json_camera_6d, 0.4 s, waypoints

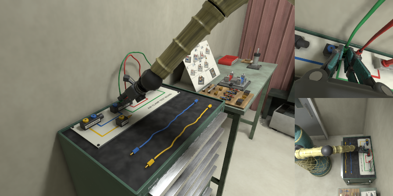R -113 8 904, -57 35 74, 65 -37 67, 13. Base. Camera 486, -3 -88 -47
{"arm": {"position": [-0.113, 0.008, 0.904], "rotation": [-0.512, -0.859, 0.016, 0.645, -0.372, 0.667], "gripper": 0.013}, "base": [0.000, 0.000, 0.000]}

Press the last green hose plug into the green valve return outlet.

{"arm": {"position": [-0.113, 0.008, 0.905], "rotation": [-0.512, -0.859, 0.016, 0.646, -0.373, 0.667], "gripper": 0.026}, "base": [0.000, 0.000, 0.000]}
